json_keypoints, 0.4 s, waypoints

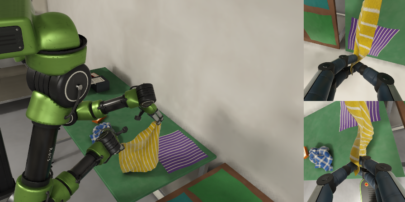R 386 -22 229, 55 25 -80, -1 -95 -31, 0, tips 0 -2 145, 12 5 147, -12 4 146. L 588 -41 311, 54 -13 -83, -3 98 -17, 0, tips 0 3 143, 12 -2 146, -12 -1 147. Base. Camera -121 -848 1071, 54 66 -52, 80 -59 9
{"right": {"points": [320.4, -51.7, 324.4, 386.6, -12.1, 231.8, 386.3, -31.2, 225.7], "thumb": [0.0, -1.9, 144.9], "index": [11.5, 4.7, 147.0], "middle": [-11.5, 3.5, 146.1]}, "left": {"points": [523.7, -25.4, 411.4, 587.7, -31.3, 309.6, 588.3, -51.0, 313.1], "thumb": [0.0, 2.8, 143.5], "index": [11.5, -2.4, 146.0], "middle": [-11.5, -0.6, 146.7]}, "base": [0.0, 0.0, 0.000]}

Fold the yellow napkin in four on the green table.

{"right": {"points": [327.3, -22.2, 372.9, 373.2, 25.8, 272.5, 373.4, 7.1, 265.6], "thumb": [0.0, 25.8, 126.1], "index": [11.5, -19.8, 132.8], "middle": [-11.5, -18.7, 133.6]}, "left": {"points": [546.6, 41.0, 406.7, 599.1, 20.9, 300.3, 599.6, 1.7, 306.0], "thumb": [0.0, -22.0, 127.2], "index": [11.5, 17.8, 134.2], "middle": [-11.5, 22.1, 132.3]}, "base": [0.0, 0.1, 0.000]}
